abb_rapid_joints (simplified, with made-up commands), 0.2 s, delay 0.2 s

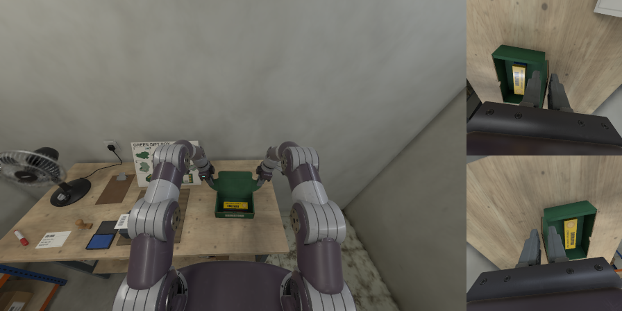R joints 0 51 17 68 17 46 -100, 561 -141 166, 0 21 -98, -100 2 1, 18. L joints -1 53 11 72 18 45 -103, 562 132 166, 0 -21 -98, 100 -3 1, 18. Torso joints 900. Base. Camera 27 1 880, 72 1 -69, 1 -100 0
T_ROB_R: MoveAbsJ [-0.2,50.6,16.8,67.6,16.5,46.3,-100.1], v10, fine, tool0;
T_ROB_R: g_MoveTo 17.8;
T_ROB_L: MoveAbsJ [-1.1,53.4,10.5,71.9,17.7,45.0,-103.1], v10, fine, tool0;
T_ROB_L: g_MoveTo 18.0;
Set_torso [899.5];
Set_base [0.0,0.0,0.0];

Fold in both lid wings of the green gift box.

T_ROB_R: MoveAbsJ [-0.2,50.7,16.7,67.4,16.5,46.5,-100.0], v10, fine, tool0;
T_ROB_R: g_MoveTo 11.7;
T_ROB_L: MoveAbsJ [-1.1,53.5,10.5,71.8,17.6,45.2,-103.0], v10, fine, tool0;
T_ROB_L: g_MoveTo 12.0;
Set_base [0.0,0.1,0.0];
